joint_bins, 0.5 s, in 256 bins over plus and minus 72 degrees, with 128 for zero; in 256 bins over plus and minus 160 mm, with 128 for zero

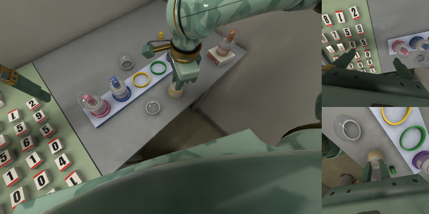R joints 114 41 -96 132 125 -103 35, 400 -135 862, 1 0 -100, 100 -4 1, 22. L joints 105 63 -63 134 160 -139 127, 388 254 963, 1 0 -100, 1 -100 0, 110. Torso joints 186. Base. Camera 194 -17 1193, 38 -11 -92, -29 -96 0

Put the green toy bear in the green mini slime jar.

128 128 128 128 128 128 128 87 128 128 128 128 128 128 128 255 128 128 128 128
